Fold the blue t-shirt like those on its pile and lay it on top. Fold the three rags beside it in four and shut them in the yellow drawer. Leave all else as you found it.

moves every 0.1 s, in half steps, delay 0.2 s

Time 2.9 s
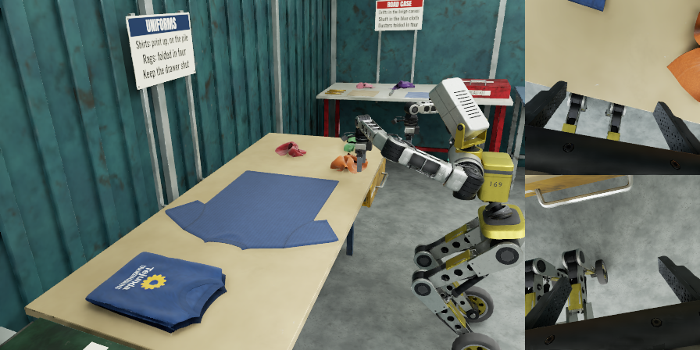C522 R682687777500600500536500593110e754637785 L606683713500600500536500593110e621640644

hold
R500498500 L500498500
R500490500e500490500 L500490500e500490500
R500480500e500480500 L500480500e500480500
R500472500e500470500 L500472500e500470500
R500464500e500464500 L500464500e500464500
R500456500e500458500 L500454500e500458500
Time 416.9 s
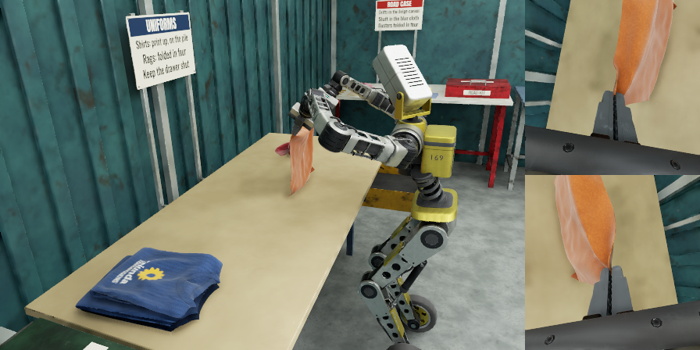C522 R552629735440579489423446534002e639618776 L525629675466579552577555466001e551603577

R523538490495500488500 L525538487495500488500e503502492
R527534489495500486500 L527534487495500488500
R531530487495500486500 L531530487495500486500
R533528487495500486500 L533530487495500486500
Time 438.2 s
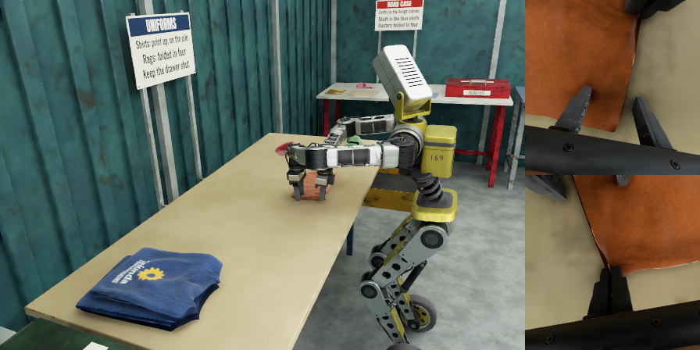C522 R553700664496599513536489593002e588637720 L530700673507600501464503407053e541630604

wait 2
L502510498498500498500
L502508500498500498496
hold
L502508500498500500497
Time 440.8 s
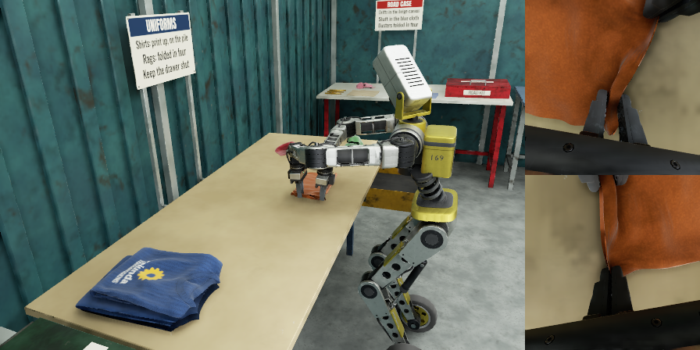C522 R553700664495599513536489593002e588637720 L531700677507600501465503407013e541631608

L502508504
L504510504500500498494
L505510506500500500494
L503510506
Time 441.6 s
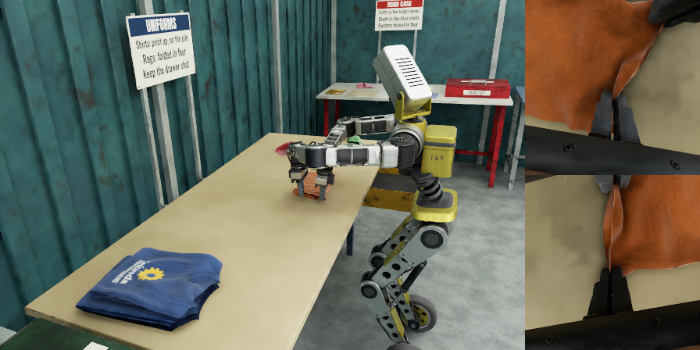C522 R553700664495599514536489593002e588637720 L532700679507600500465503406005e541631609

hold
hold
R502490500 L500498504
R504478504 L501486506
R505472506 L501478506
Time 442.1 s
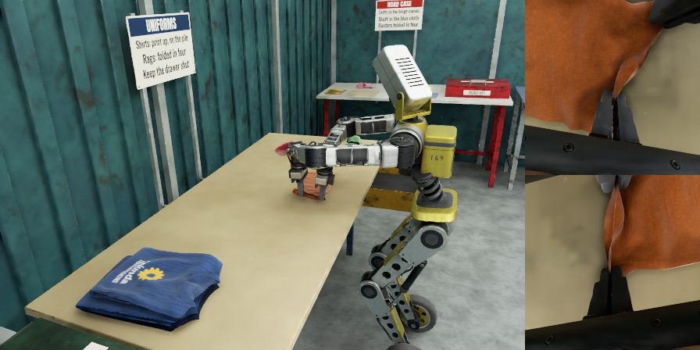C522 R553699664495599514536489593002e588636721 L532700679507600500465502406004e541630610

R505472506e501478510 L501472506
R505472506 L499470506
R503474506 L499472506
R502484504
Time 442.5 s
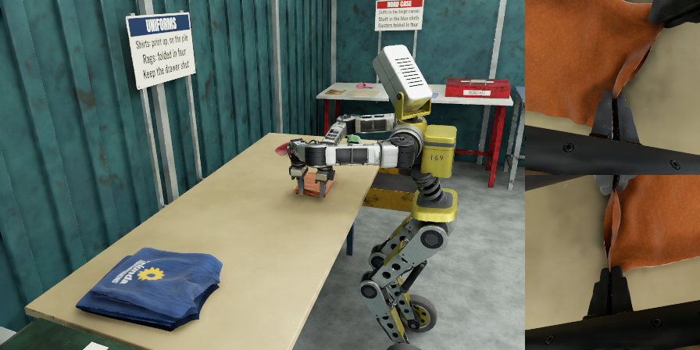C522 R554694665495599513536489593002e588632723 L533696680507600500465503406003e541628610

L500494502
hold
L498498502
hold
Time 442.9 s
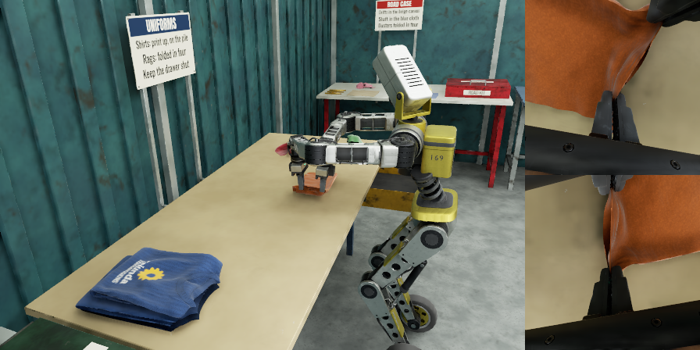C522 R554691666495599513536489593002e589631723 L533693680507600500465503406003e541627610

R503496506 L501494506
R508484519498500500500 L506484516502500498500
R513474531496500502500 L509474525504500498500
R514470537494500503500 L509470529504500498500
R512468537494500503500 L509470529504500498500
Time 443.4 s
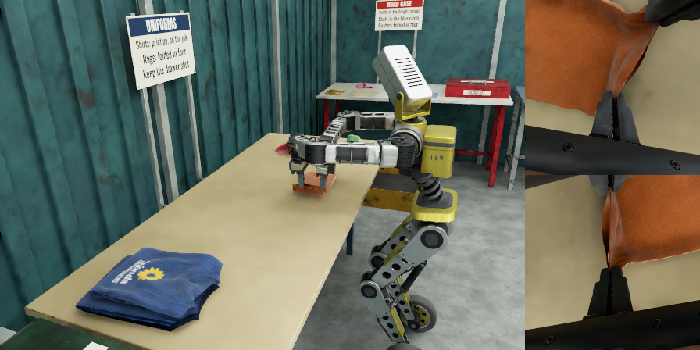C522 R555688670495599512536491593002e590630728 L534690683509600501465504407003e541627612

R512468537496500502500 L511472529504500498500
R514474537496500502500 L511476527504500498500e504484520
R514484537 L511484529
R514490537498500500500 L511490529502500498500
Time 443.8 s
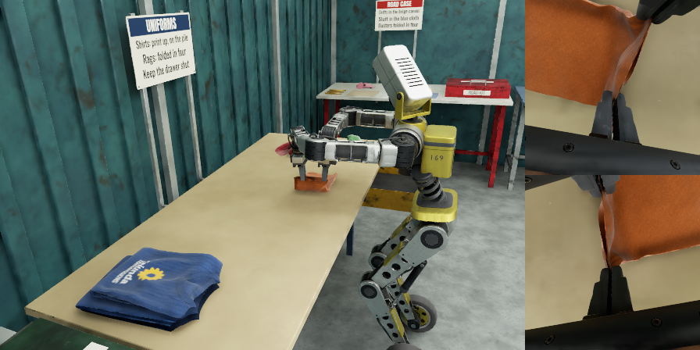C522 R558681678492599508536495593002e594628738 L536684689510599504465507407003e542624616

R514492537498500500500 L511494531
R514494537498500500500e524494540 L511494529504500500500
R514494537496500500500e523490534 L511494531504500500500
R514494535e526494536 L511492531
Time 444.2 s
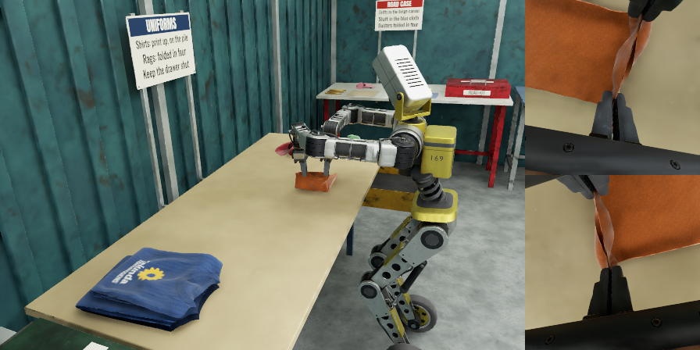C522 R561679686492599507536497593002e599627746 L538682696511599506465509407003e543623621

R514494537498500500500 L511494531502500500500
R512490537498500502500 L511490531504500500500
R514492537498500502500 L511494529
R514496537496498500500 L511496531502500498500
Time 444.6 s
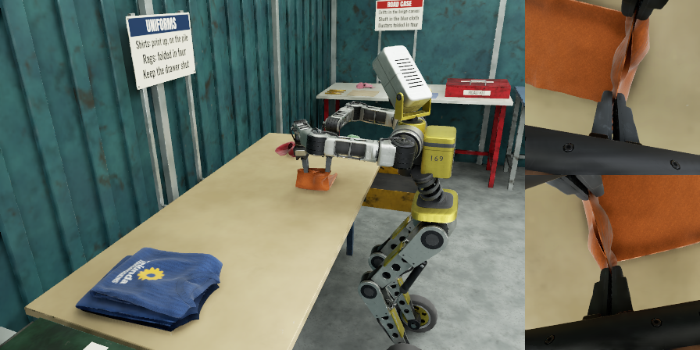C522 R564678694491599505536499593002e605626754 L541680702512599508465511407003e544624627

R514504539496498500500 L512504535504500498500
R516512543496500500500 L514510537
R517514545496500500500 L516512537
R517514545496500500500 L516512539502500500500e515502533
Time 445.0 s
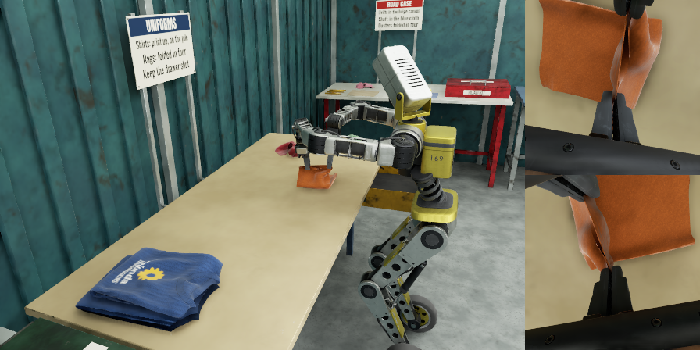C522 R567678702490599502535502594002e612628762 L544681710513599509465514407003e547625633

R516514543496500502500 L514512539504500500500
R518514542496500502500 L514510537
R516514543496500500500 L514512537502500500500
R514516541496500500500 L514514537502498500500
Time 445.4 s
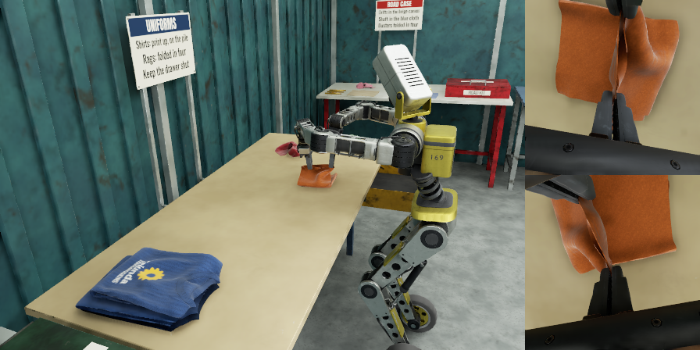C522 R571681712488599499535505593002e622630769 L547683718514598511465515407003e550626640

R514524535496500502500 L511520531
R513532529496500502500 L509526525502500500500
R513534527496498500500 L509528525
R511534527496498500500 L509528525502500500500
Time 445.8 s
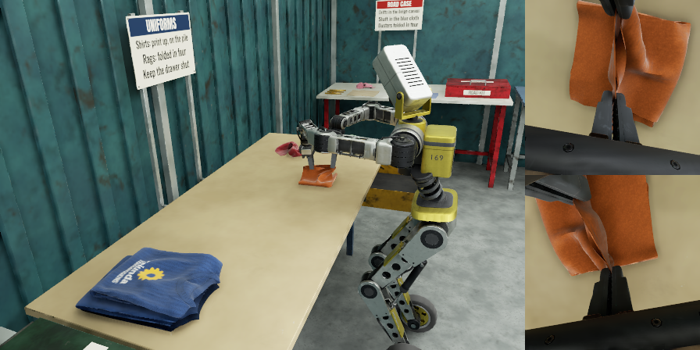C522 R574686720487599496535509593002e631633774 L550687725514598512466516407003e554629647

R511534527494500503500 L509528525
R511534527 L508528523502500500500
R513534527496500500500 L509528525
R510528523496500500500 L506524521
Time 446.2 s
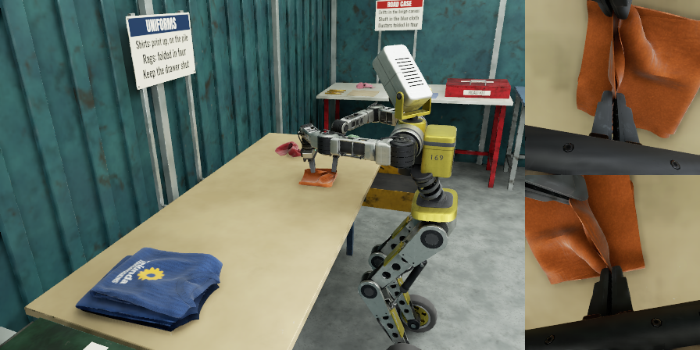C522 R576694725486599492534512593002e639636776 L552694730515598513466517407003e559633653

R507516513 L503512512502500502500
hold
hold
hold
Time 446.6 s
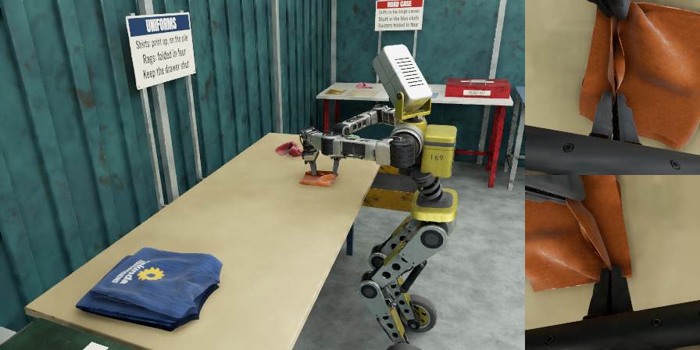C522 R577697728485598491534514593002e643638777 L553697733514598514466518408003e561635655

R502500502502500500512 L498500500500500500510
R505502508508500497500 L501502508502498498500
R507504513512502495513 L506504518506498495517
R507504513510502495500 L510502521510498495500
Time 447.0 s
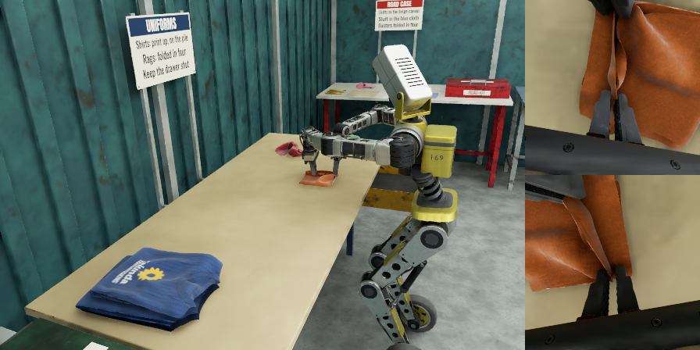C522 R578698729486599493534511593014e643638777 L553697733514598514467518408013e562636656

R509502513 L508500521514498495500
R510500521504500498500 L511498529518498494500
R513500529508500497500 L516496539521498492500e500506500
R515500533510500497500 L518496544523498492500e502508502
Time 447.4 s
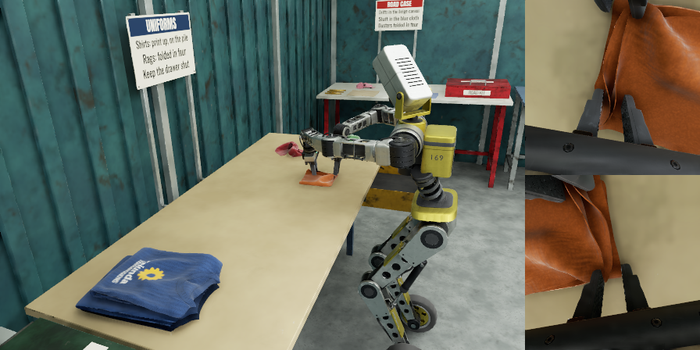C522 R580698733489599498535506593023e644637777 L555697739518595524469528409024e562638656

R515498531508500497500e517488504 L516494543523498492500e502508502
R512486521 L511484529516500494500e502504500
R507474509502500500500 L503474512508500497500e496494498
R506468503 L498472502
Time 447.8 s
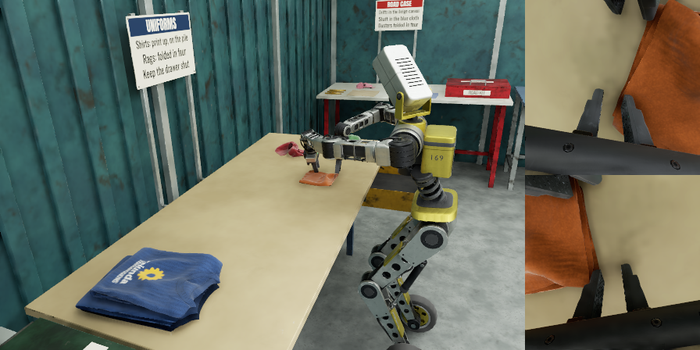C522 R583697739491599503535500594023e647635778 L558695747523590538472543414024e563639656

R506468499500500500506 L496472500502500500506
R501470488 L491472491498500500500
R496476476500500500506 L482474478492500501506
R493478469 L475476472490500501500
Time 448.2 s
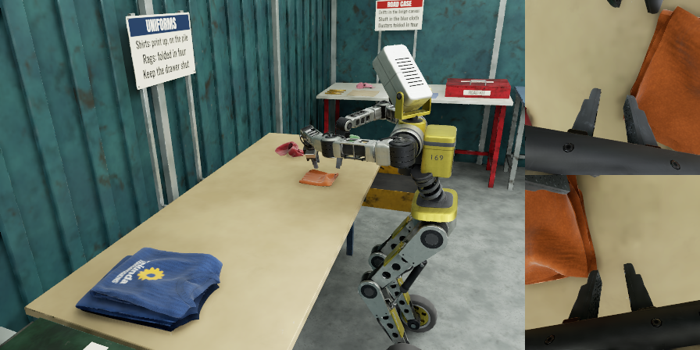C522 R584690738490599503535500594029e648633779 L558689747523589539472544415030e562636655

R493476467502500502506 L475476472490502501506
R493476467 L477474472490502501500
R495478468500500502506 L479474472488502501505
R495478470 L479476472488500501500
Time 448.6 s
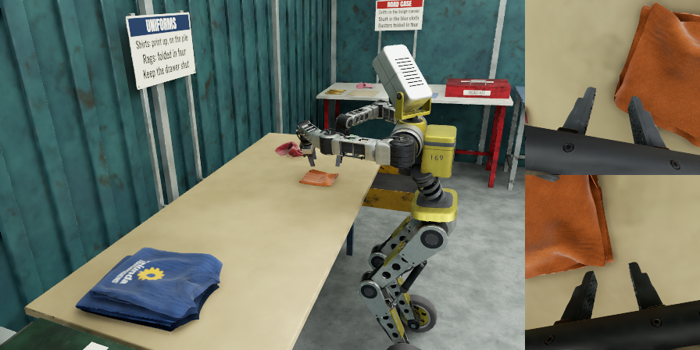C522 R583685731489599505535499594042e642631777 L552684741523592532471538412042e560632654

R493476469500500502506 L479476472490500501507
R493478469 L477476472490502501500
R493478469500500502506 L475474472490502501505
R495478468 L477476472490502501500
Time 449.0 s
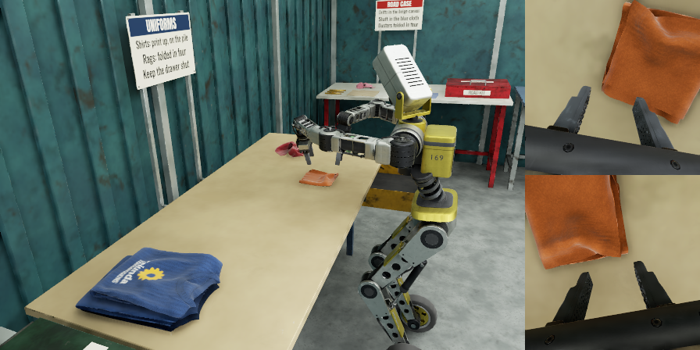C522 R581680725488599505535500594054e636630776 L547678734522594524470530410054e559628653

R495478470 L479478474490500501500
R496486480 L486486483494500501500
hold
hold
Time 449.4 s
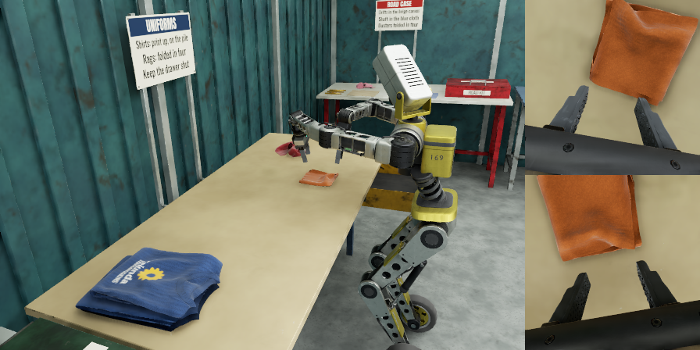C522 R580676719487599505535500594060e631628773 L543674729522596518469524408059e559625653

hold
R494502499 L487498467500490500500e463490451
R487504495500502498500 L475496434500480498500
R483504492 L468496417502476498500
R483504494500502498500 L472496420502476498500
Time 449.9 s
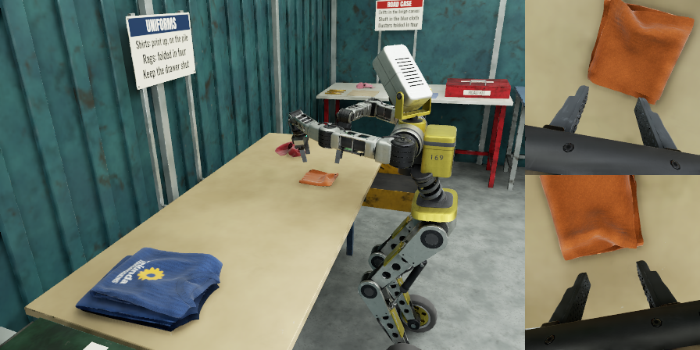C522 R579676719487599505536500593060e629628773 L541673725521596519474524407059e552624644

R485504495e485494491 L474496420502476496500
R485504493500502498500 L472496420502476496500
R485504493498502498500 L470496421502478498500e479494410
R485504495498502498500 L470496423502478498500e486490415
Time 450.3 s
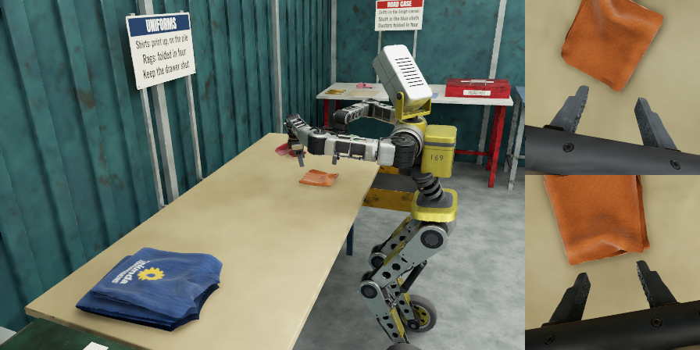C522 R576677717489599505537500593060e626627771 L535673708519595524491526404059e543625622

R485504495500502498500 L470496423502476496500
R483504494500502498497 L470496421502476496500
R483504494 L470496421500478498500
R483506494500502498500 L472496422500478498503
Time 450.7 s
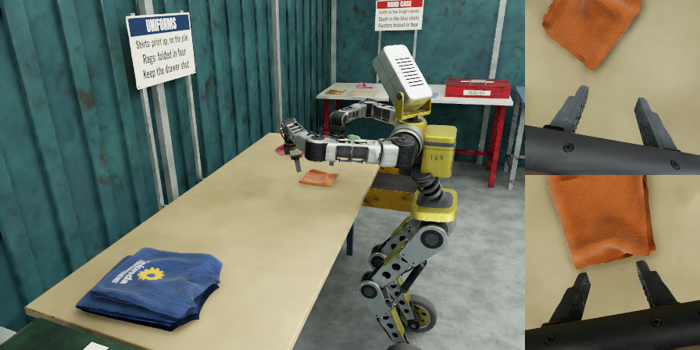C522 R573678716491600504538500592058e623628769 L528672691516594529509528404059e541624604

R479508494 L482496436501476494500
R475510490500500496500 L493500448501476492500e509500447
R471512491500500496500 L498500456501476490500e510496455
R471512491500502496500 L498500456501476490500
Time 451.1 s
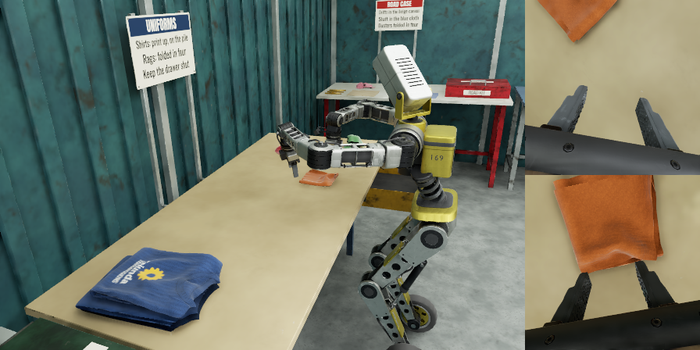C522 R568680715493600504539499592057e619628767 L523671675514594533527528408062e542625589

R471512489500502496500 L497500454501476490500
R471512489502500496500 L498500456501476490504
R471512491502500496500 L498500456501476490500
R469512491 L498500456501476490500
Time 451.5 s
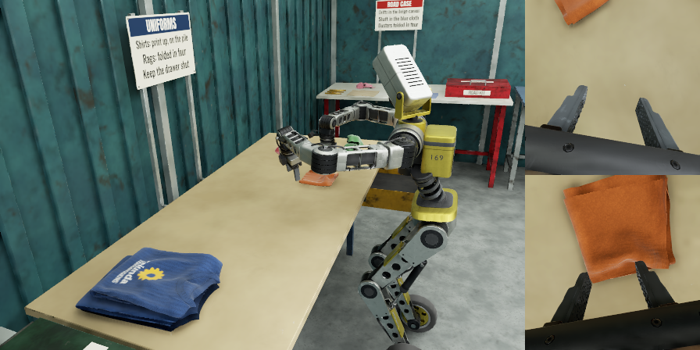C522 R562682712496600504540498592057e613630762 L523671666514592536545526415063e545625579

R471512491500502496500 L498500456501474490500
R471512491 L498500456501474490503
R471512491500500496500 L495500454501476490500
R473512491500500496500 L496500458501476490500
